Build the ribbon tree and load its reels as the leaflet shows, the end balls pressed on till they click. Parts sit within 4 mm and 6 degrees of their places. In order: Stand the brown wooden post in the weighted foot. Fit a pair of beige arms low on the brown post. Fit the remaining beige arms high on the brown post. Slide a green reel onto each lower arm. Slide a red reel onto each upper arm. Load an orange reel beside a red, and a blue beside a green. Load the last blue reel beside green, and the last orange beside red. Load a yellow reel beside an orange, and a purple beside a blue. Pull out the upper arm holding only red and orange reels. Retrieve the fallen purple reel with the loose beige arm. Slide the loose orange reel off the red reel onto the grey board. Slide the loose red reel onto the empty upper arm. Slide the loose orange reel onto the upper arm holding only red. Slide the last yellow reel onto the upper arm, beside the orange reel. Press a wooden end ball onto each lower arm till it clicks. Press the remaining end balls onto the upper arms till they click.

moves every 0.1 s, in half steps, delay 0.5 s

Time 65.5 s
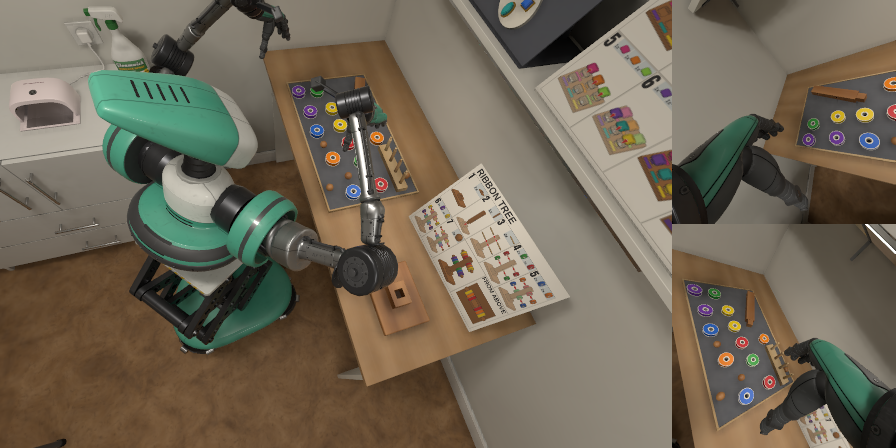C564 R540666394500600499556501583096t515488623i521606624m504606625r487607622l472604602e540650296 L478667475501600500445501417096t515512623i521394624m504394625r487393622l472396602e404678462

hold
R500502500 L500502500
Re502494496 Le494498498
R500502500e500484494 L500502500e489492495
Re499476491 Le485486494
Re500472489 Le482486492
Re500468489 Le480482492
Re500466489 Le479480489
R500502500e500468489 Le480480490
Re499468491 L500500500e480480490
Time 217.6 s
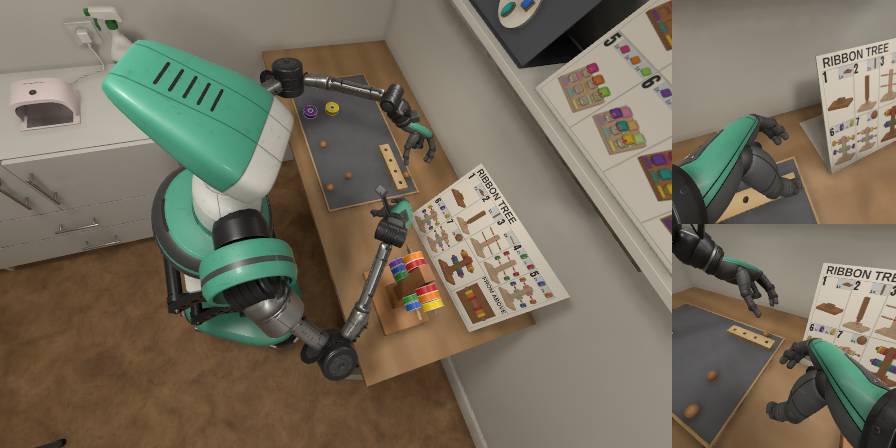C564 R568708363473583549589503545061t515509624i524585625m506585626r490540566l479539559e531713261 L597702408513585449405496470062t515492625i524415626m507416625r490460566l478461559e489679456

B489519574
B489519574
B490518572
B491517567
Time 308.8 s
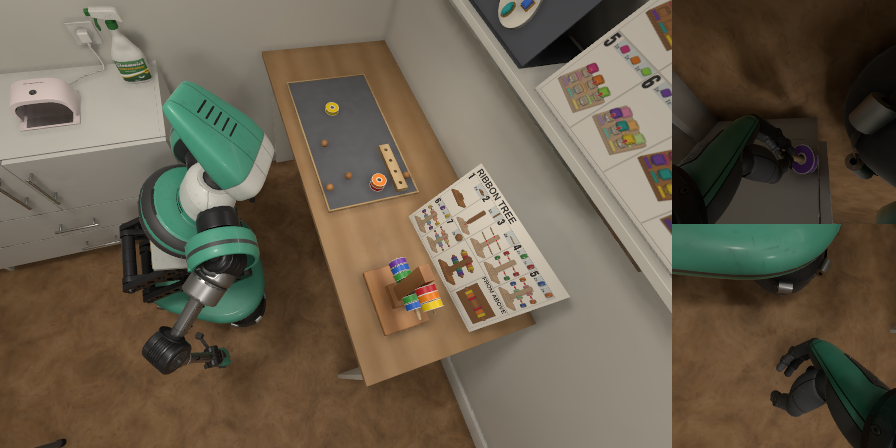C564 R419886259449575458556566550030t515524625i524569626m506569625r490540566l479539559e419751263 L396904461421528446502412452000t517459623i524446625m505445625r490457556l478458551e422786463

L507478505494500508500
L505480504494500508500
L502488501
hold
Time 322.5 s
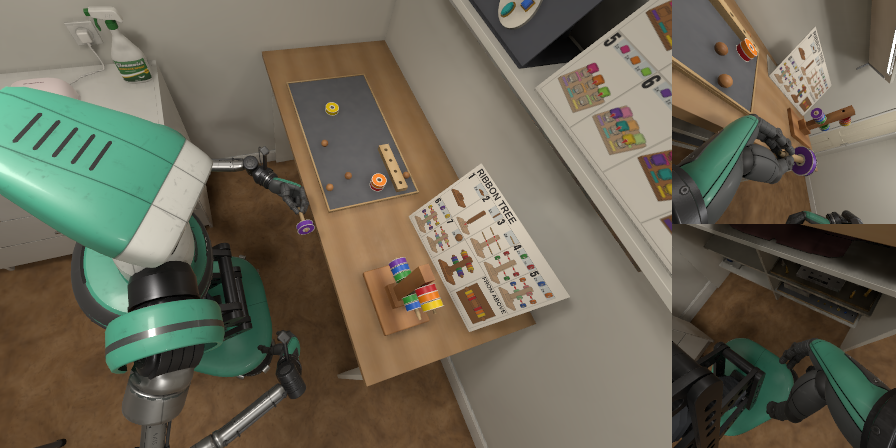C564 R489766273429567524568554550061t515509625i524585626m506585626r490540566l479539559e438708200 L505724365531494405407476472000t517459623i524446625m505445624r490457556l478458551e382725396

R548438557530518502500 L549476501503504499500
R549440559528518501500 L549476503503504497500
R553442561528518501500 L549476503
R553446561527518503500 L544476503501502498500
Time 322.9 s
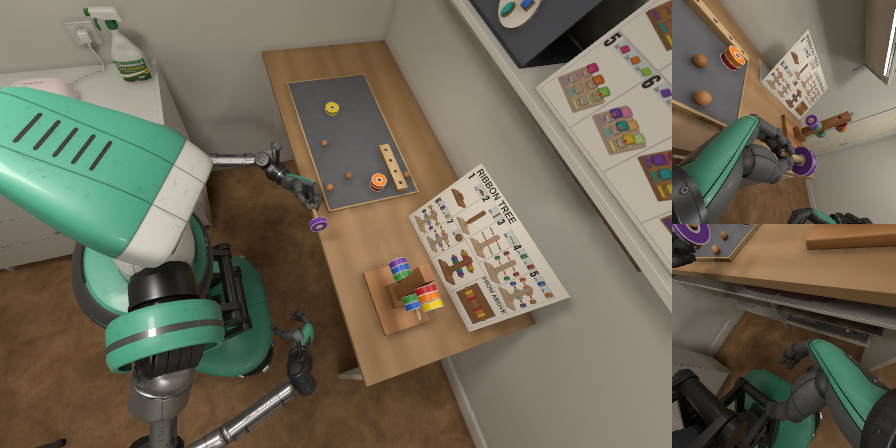C564 R499752286434558547574542552061t515509625i524585626m506585626r490540566l479539559e441714204 L515717366529495405406478472000t517459623i524446625m505445624r490457556l478458551e392726402

R555448560524520504500 L533482503
R559450561522520505500e538534548 L522488500502502501500
R558452563522520505500 L509494499
R558454563522520505500
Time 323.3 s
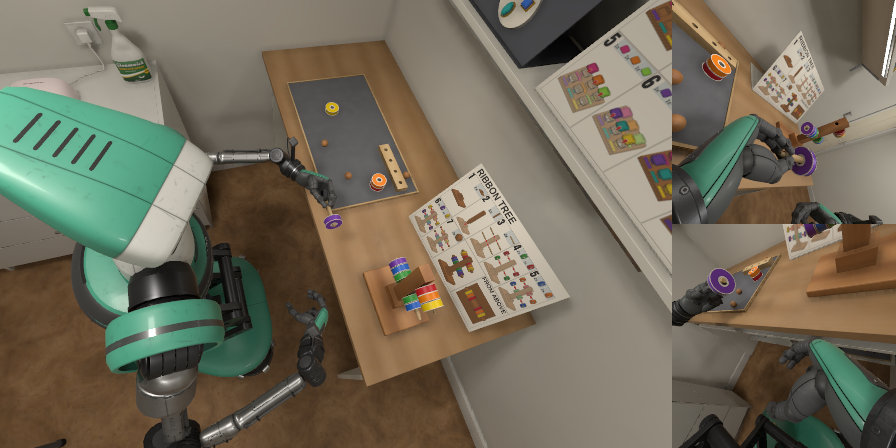C564 R508739298440547565580533551061t515509625i524585626m506585626r490540566l479539559e446721210 L525713366527496404405480475000t517459623i524446625m505445624r490457556l478458551e405727406

R558452563522520505500
R558454563522520505500
R557456561520520504500
R550460556518518503500
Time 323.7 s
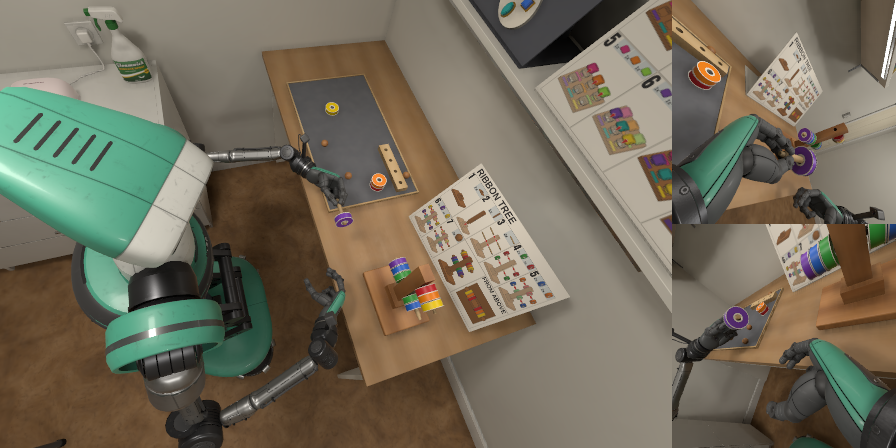C564 R523726314450530581586526544061t515509625i524585626m506585626r490540566l479539559e455728220 L532709366525496403405480476000t517459623i524446625m505445624r490457556l478458551e414727408

R539470542514514502500
R525480528510512502500
R512490514
R503498503
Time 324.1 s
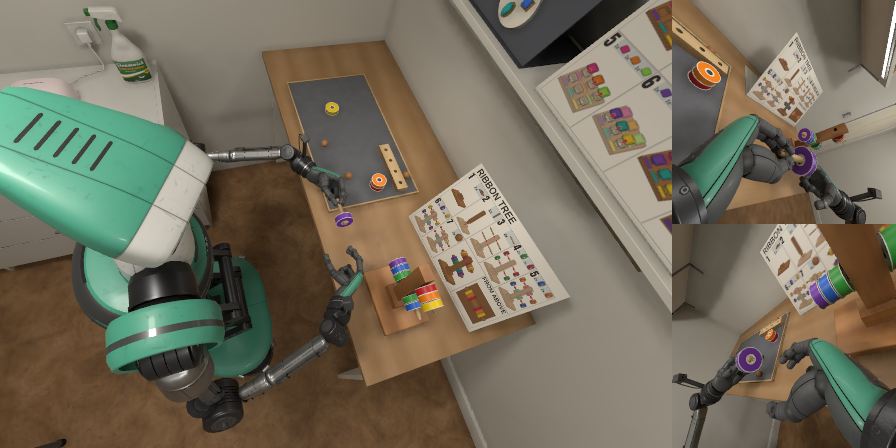C564 R536715328460514591591523536061t515509625i524585626m506585626r490540566l479539559e464733232 L532709366525496403405480476000t517459623i524446625m505445624r490457556l478458551e414727408

hold
hold
hold
hold
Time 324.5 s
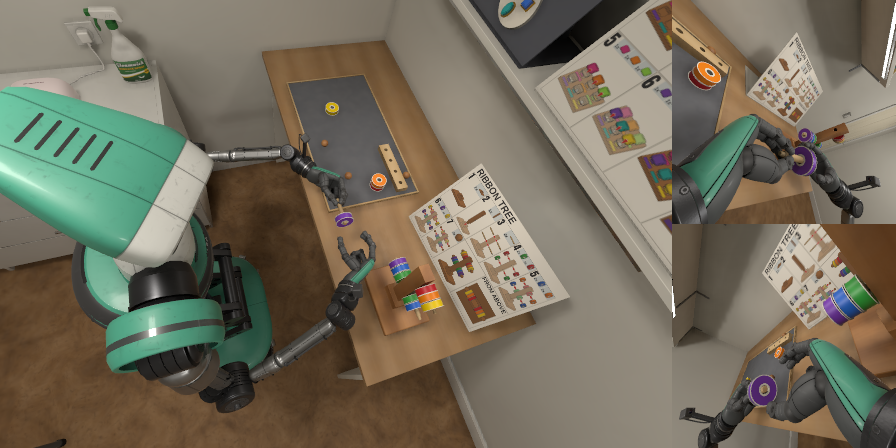C564 R543709337469505595593521530061t515509625i524585626m506585626r490540566l479539559e469735241 L532709366525496403405480476000t517459623i524446625m505445624r490457556l478458551e414727408

hold
R489498511500502500500
R477496523498506499500
R475494529498506499500
R480496528498504499500
R485498526
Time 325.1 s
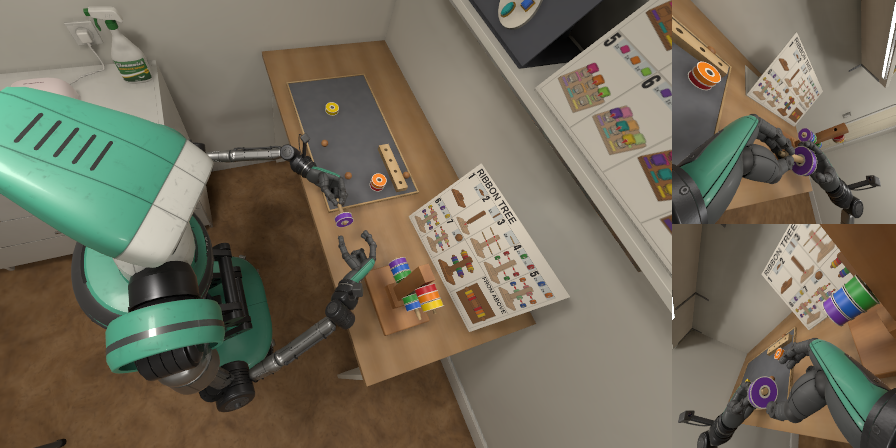C564 R543709337469505595593521529061t515509625i524585626m506585626r490540566l479539559e469735242 L532709366525497403405480476000t517459623i524446625m505445624r490457556l478458551e414727408

R490500524
R492500525
R495500522
R497500512
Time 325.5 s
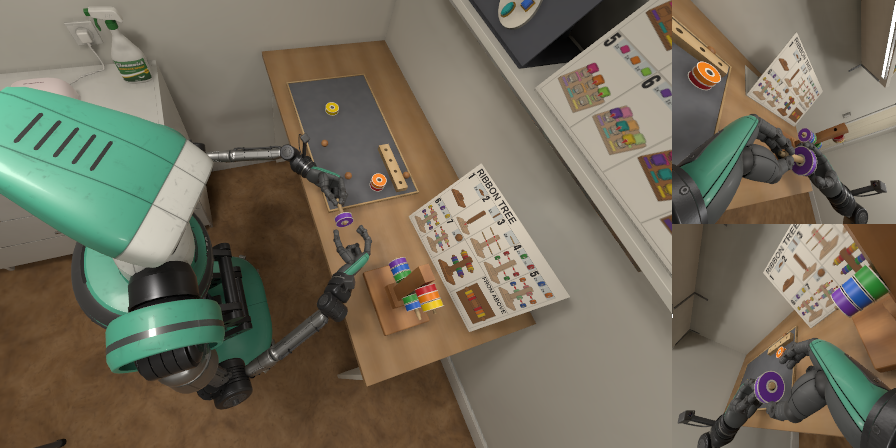C564 R539708342472506596594521526061t515509625i524585626m506585626r490540566l479539559e467736243 L532709366525496403405480476000t517459623i524446625m505445624r490457556l478458551e414727408

hold
hold
Rt500505500i500496500m500495500
hold
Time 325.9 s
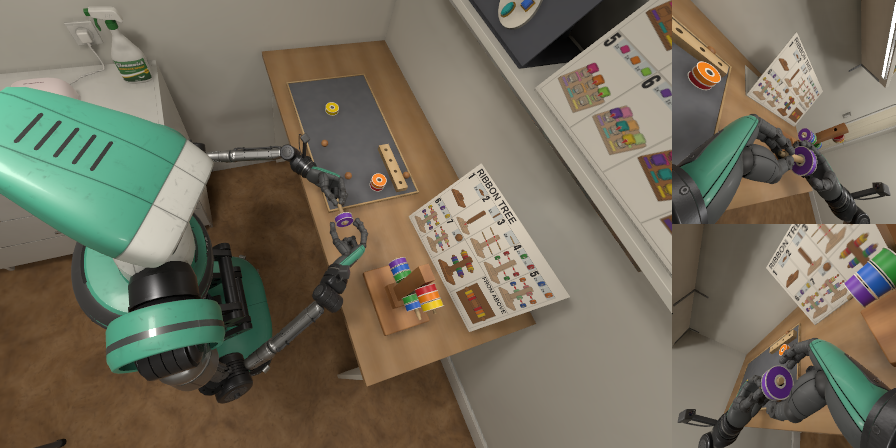C564 R537708347473506596594521525061t515509625i524585626m506585626r490540566l479539559e466737247 L532709366525496403405480476000t517459623i524446625m505445624r490457556l478458551e414727408

Rt500505500i500496500m500495500
Rt500504500i500495500m500495500
Rt500504500i500495500m500495500
Rt500499500i500494500m500500499
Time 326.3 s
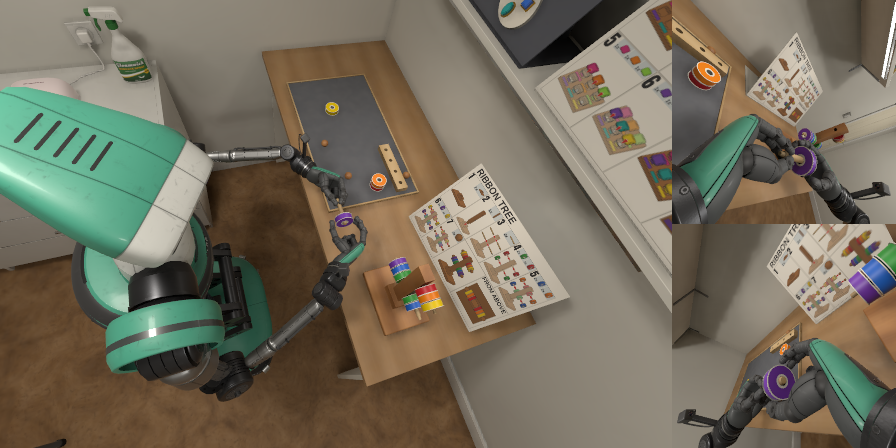C564 R537708348473506596594521525061t515509625i524585626m506585626r490540566l479539559e466737248 L532709366525497403405480476000t517459623i524446625m505445624r490457556l478458551e414727408

Rt500500499i499499500m500499500
Rt501506499i499498499m500497499r500500499
Rt501512499i499496499m500494499r500500497l500500498
Rt501515498i500494499m500493498
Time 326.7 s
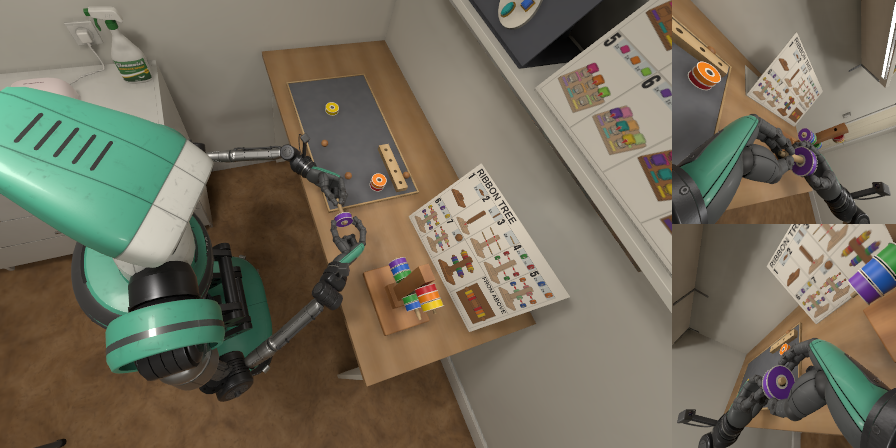C564 R537708348473506596594521525050t515514625i524578626m506579626r490540566l479539559e466737248 L532709366525496403405480476000t517459623i524446625m505445624r490457556l478458551e414727408

Rt501513498i500494499r500500497l501500497
Rt500513498i499493499m500492498r500500497
Rl501501498
Rr500500497l500500498
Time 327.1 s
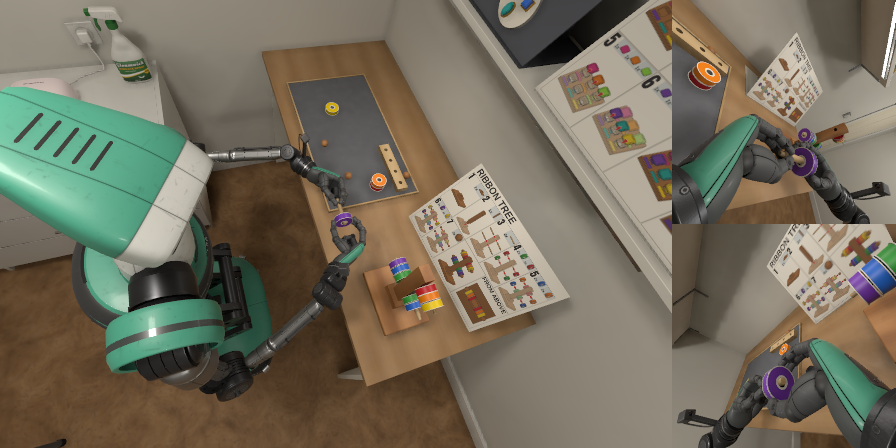C564 R537708348473506596594521525048t515514624i524577625m506578625r490540565l479539559e466737248 L532709366525497403405480476000t517459623i524446625m505445624r490457556l478458551e414727408

hold
Rr500501497l500500498
hold
Rr500501498l500501498
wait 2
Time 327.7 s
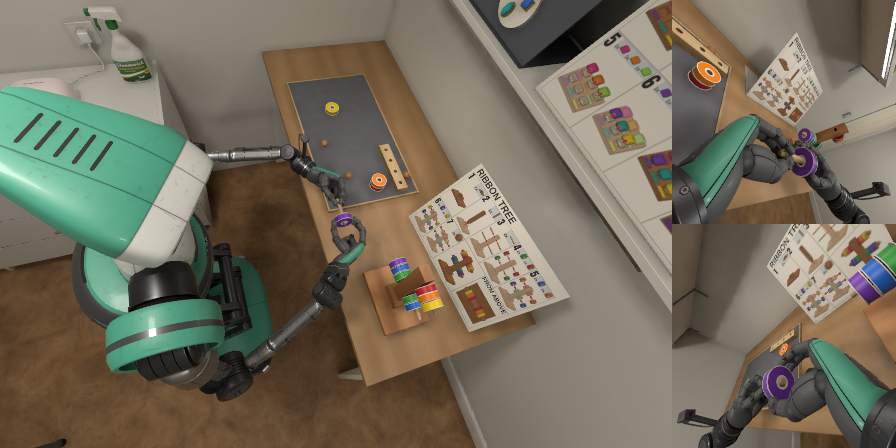C564 R537708348473506596594521525047t515515624i524576625m506577625r490540560l479540555e466737248 L532709366525497403405480476000t517459623i524446625m505445624r490457556l478458551e414727408

R501500498i500493499r500501499l500501499
R500500494
R502500490
R502500490r499502499
R502500490
R502498490
R502498490
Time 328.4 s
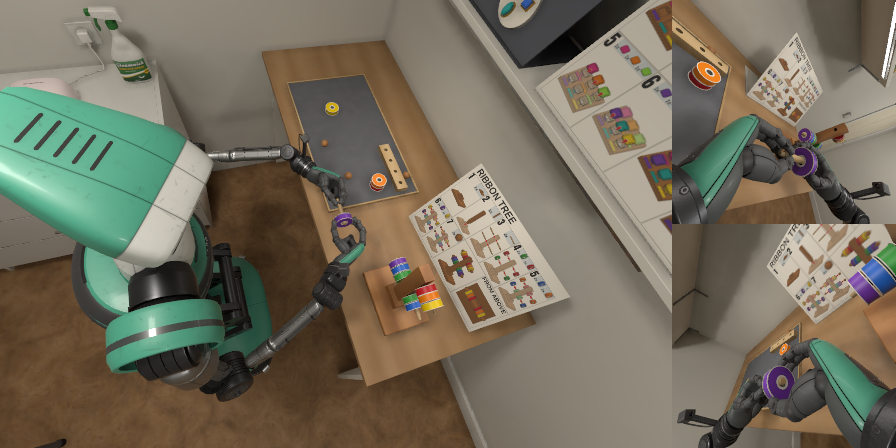C564 R537708348473506596594521525047t515515624i524576625m506577625r490541557l478541552e466737248 L532709366525497403405480476000t517459623i524446625m505445624r490457556l478458551e414727408

R502498490
R502498490
R502498490
R502500490
